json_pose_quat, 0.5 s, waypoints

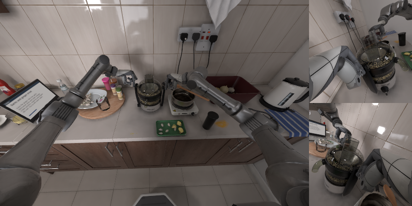R 725 -114 186, 10 41 -91, 79 52 33, 0, tips 22 47 87, 20 45 132, 6 47 80, -11 44 71. L 775 105 186, -10 -40 -91, -46 83 -32, 0, tips 22 -47 87, 21 -40 129, 7 -47 80, -11 -44 72. Base. Head -3 43. Camera 141 -5 599, 73 -4 -69, -5 -100 0
{"right": {"position": [0.725, -0.114, 0.186], "rotation": [0.046, -0.439, -0.872, -0.211], "gripper": 0.000, "thumb": [0.022, 0.047, 0.087], "index": [0.020, 0.045, 0.132], "middle": [0.006, 0.047, 0.080], "ring": [-0.011, 0.044, 0.071]}, "left": {"position": [0.775, 0.105, 0.186], "rotation": [0.095, 0.225, -0.951, 0.190], "gripper": 0.000, "thumb": [0.022, -0.047, 0.087], "index": [0.021, -0.040, 0.129], "middle": [0.007, -0.047, 0.080], "ring": [-0.011, -0.044, 0.072]}, "base": [0.000, 0.000, 0.000], "head": [-0.051, 0.749]}

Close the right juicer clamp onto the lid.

{"right": {"position": [0.710, -0.139, 0.184], "rotation": [0.047, -0.438, -0.872, -0.213], "thumb": [0.023, 0.048, 0.087], "index": [0.018, 0.058, 0.136], "middle": [0.006, 0.046, 0.081], "ring": [-0.011, 0.044, 0.072]}, "left": {"position": [0.775, 0.134, 0.186], "rotation": [0.098, 0.230, -0.949, 0.192], "thumb": [0.022, -0.047, 0.086], "index": [0.019, -0.050, 0.133], "middle": [0.007, -0.046, 0.081], "ring": [-0.010, -0.043, 0.072]}, "base": [0.000, -0.001, 0.000]}
